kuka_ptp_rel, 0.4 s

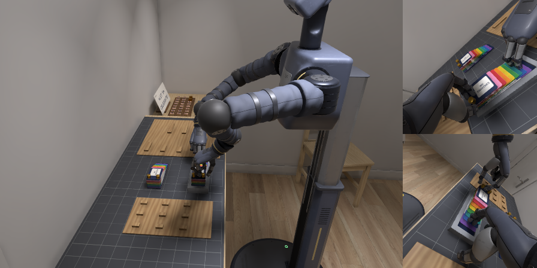R joints 46 48 -76 100 86 -46 -49, 424 -121 54, 1 1 -100, 5 100 2, 68, tips 15 5 124, 23 88 125, 6 88 125, -10 41 66, -22 39 59. L joints 88 23 -133 123 -158 70 -59, 411 71 93, 1 0 -100, -99 12 -1, 17, tips 15 -30 124, 24 -63 125, 5 -62 124, -10 -43 56, -22 -42 51. Torso joints 875. Base. Camera 390 1066 802, 3 -88 -47, -100 -3 0

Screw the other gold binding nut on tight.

R: PTP_REL {A1 0.00, A2 0.05, A3 -0.05, A4 0.26, A5 -0.28, A6 0.05, A7 0.32}
R: GRIP(69.4)
L: PTP_REL {A1 -8.90, A2 -6.16, A3 12.40, A4 -7.32, A5 17.15, A6 23.57, A7 20.44}
L: GRIP(20.8)
L: SET_index({index_x -0.1, index_y -1.2, index_z 0.0})
L: SET_middle({middle_x 0.9, middle_y -0.5, middle_z 0.2})
L: SET_ring({ring_x 0.3, ring_y 0.4, ring_z 1.2})
L: SET_little({little_x -0.2, little_y 0.5, little_z 1.0})
